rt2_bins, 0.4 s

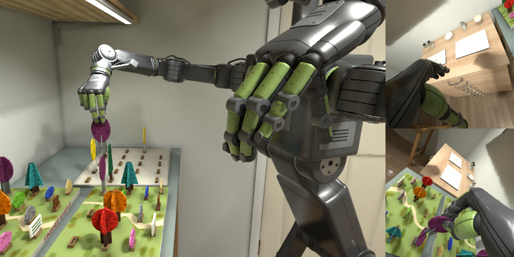R 505 -272 1105, 2 14 -99, 39 91 13, 0, tips 15 40 123, 24 52 126, 7 53 124, -10 43 56, -22 42 51. L 358 359 1204, 0 0 -100, -100 0 0, 96, tips 15 12 123, 21 -106 124, 4 -106 125, -13 -107 122, -28 -104 102. Base. Camera 553 587 1282, -36 -90 -24, -93 37 2

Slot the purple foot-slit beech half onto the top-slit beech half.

0 129 128 112 128 128 128 255 129 128 129 128 128 128 128 128 128 128 128 128 128 128 128 128 128 128 128 128 128 0 128 128 128 128 128 128 128 128 128 128 128 128 128 128 128 128 128 128
